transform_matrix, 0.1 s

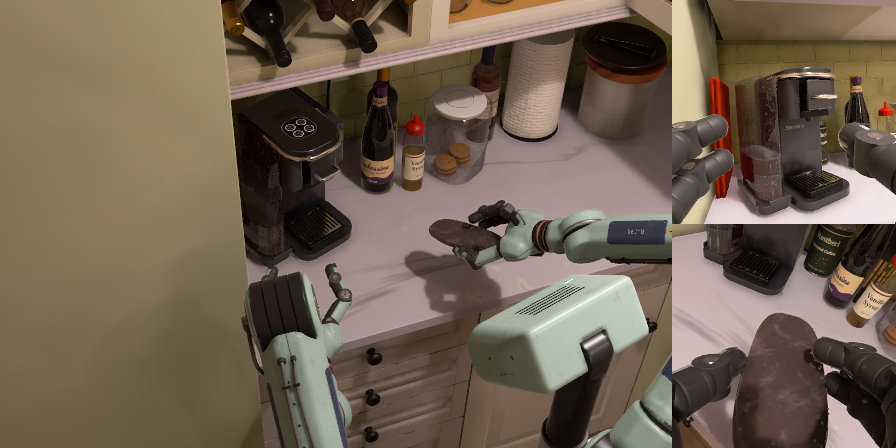R 647 -302 168, 77 34 -54, 52 -83 21, 57, tips 0 -41 177, 15 32 177, -15 44 179. L 657 61 191, 94 -25 24, -26 -97 0, 88, tips 0 56 176, 15 -54 178, -15 -54 178. Camera -493 481 1493, 67 -28 -69, -39 -92 0
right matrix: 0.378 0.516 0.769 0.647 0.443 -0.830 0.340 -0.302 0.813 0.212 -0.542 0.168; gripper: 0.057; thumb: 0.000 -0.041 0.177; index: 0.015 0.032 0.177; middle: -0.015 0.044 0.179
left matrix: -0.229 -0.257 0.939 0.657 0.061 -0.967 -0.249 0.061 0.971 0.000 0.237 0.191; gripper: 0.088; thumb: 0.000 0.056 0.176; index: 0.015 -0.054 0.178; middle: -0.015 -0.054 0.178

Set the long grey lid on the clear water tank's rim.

right matrix: 0.379 0.497 0.780 0.655 0.436 -0.840 0.323 -0.286 0.816 0.218 -0.535 0.187; gripper: 0.040; thumb: 0.000 -0.028 0.174; index: 0.015 0.029 0.176; middle: -0.015 0.027 0.176
left matrix: -0.229 -0.257 0.939 0.657 0.060 -0.966 -0.250 0.061 0.972 -0.001 0.237 0.191; thumb: 0.000 0.057 0.176; index: 0.015 -0.055 0.178; middle: -0.015 -0.055 0.178
